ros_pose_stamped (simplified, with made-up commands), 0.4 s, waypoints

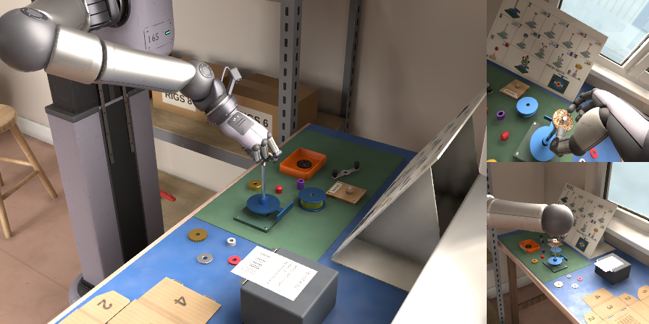R 449 -82 135, 7 37 -93, 99 -16 1, 19, tips 13 17 91, 14 59 92, 5 37 53, -8 35 47. Base. Camera 932 -831 652, -50 70 -51, 82 57 -1
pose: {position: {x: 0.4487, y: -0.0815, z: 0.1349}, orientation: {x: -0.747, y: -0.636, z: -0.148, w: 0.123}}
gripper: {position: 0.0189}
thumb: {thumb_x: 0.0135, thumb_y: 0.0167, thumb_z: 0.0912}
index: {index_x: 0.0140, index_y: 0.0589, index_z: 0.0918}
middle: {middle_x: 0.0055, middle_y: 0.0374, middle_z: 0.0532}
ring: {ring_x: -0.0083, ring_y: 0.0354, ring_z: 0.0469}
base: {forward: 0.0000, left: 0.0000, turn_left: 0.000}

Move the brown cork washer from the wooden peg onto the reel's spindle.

pose: {position: {x: 0.4488, y: -0.0815, z: 0.0686}, orientation: {x: -0.748, y: -0.636, z: -0.148, w: 0.123}}
gripper: {position: 0.0040}
thumb: {thumb_x: 0.0138, thumb_y: 0.0226, thumb_z: 0.0887}
index: {index_x: 0.0152, index_y: 0.0508, index_z: 0.0887}
middle: {middle_x: 0.0055, middle_y: 0.0370, middle_z: 0.0534}
ring: {ring_x: -0.0083, ring_y: 0.0351, ring_z: 0.0476}
